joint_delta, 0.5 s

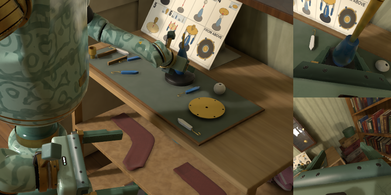R joints -52 46 41 125 -40 32 -86, 359 -391 1085, 87 49 -7, 46 -85 -25, 110. L joints -9 26 -7 96 -8 -85 -64, 357 494 786, 34 74 -58, 91 -41 2, 72. Torso joints 389. Base. Camera 513 -1008 1656, -15 81 -56, 98 21 4

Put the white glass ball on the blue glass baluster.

R500501499500500499500500 L448447504657508389472496 B500500500
